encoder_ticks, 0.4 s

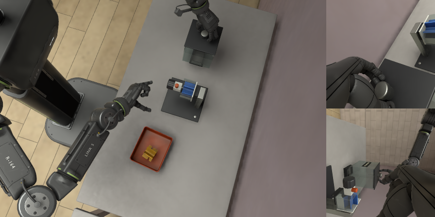R joints 75 45 -98 124 23 -24 -4, 465 11 270, 72 28 -63, -25 96 13, 60, tips 12 -10 103, 13 89 104, 5 37 62, -9 33 56, -18 33 50. L joints 84 63 -101 87 87 -37 1, 584 329 220, 0 1 -100, -91 42 1, 40, tips 13 -13 104, 20 -66 106, 5 -66 105, -9 -33 55, -18 -33 50. Torso joints 844. Base. Camera 601 -261 1251, -8 24 -97, 95 30 0
2898,2565,928,3458,2306,1778,1999,60,12,-10,103,13,89,104,5,37,62,-9,33,56,-18,33,50,3002,2765,903,3043,3040,1627,2054,40,13,-13,104,20,-66,106,5,-66,105,-9,-33,55,-18,-33,50,844,0,0,2048

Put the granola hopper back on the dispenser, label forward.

2898,2565,928,3458,2306,1778,1999,60,12,-9,103,13,88,104,5,36,63,-9,34,55,-17,33,50,3002,2764,903,3043,3040,1627,2054,27,13,-19,104,20,-57,106,5,-58,105,-9,-33,55,-17,-33,49,844,0,0,2048
